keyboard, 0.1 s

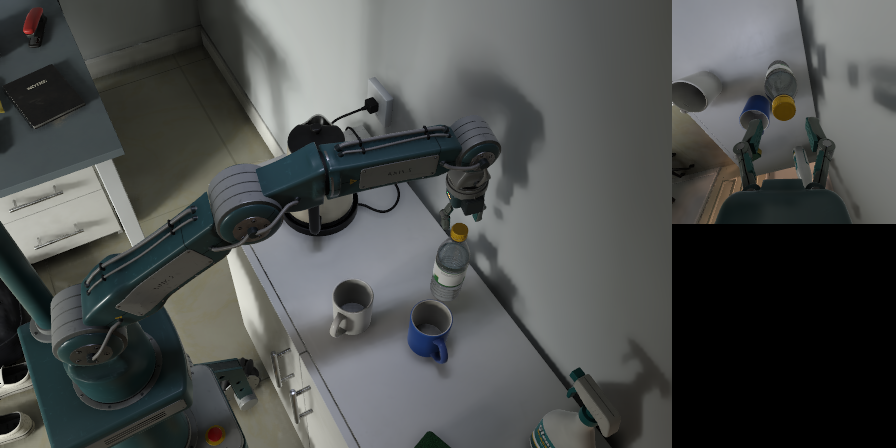R 221 924 696, 7 100 2, 97 -7 24, 47. Base. Camera 1171, 0 80 60, 100 0 0

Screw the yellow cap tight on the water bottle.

> a9 r9 s3 i1 l3 z5
